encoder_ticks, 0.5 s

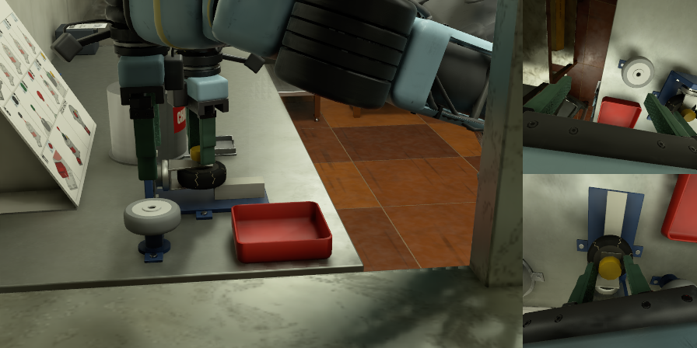R joints 139 14 -106 85 -69 81 38, 528 -35 83, 1 0 -100, -48 88 0, 41. L joints 142 32 -101 84 -70 95 -121, 557 187 161, -1 1 -100, 15 -99 -1, 110. Torso joints 388. Camera 374 1003 451, 6 -93 -36, -100 -6 -1
3631,2206,836,3016,1263,2969,2478,41,3669,2411,898,2998,1254,3128,674,110,388

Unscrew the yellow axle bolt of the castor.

3688,2184,751,3014,1335,2910,3183,41,3667,2412,898,2999,1253,3127,674,110,389
